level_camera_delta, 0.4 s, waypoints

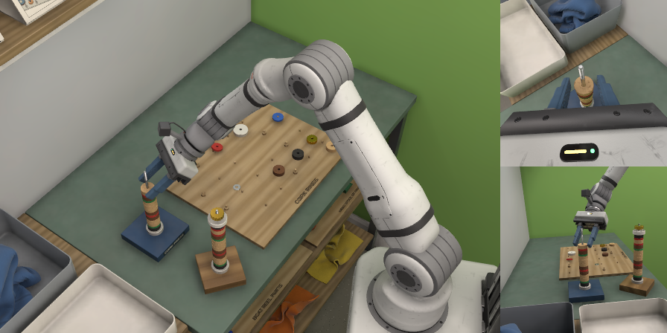R -229 1183 964, -71 64 -30, -40 -1 92, 42. Base. Camera 2175, 0 76 65, 100 0 0

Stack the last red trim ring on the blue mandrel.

R531501518500500500500
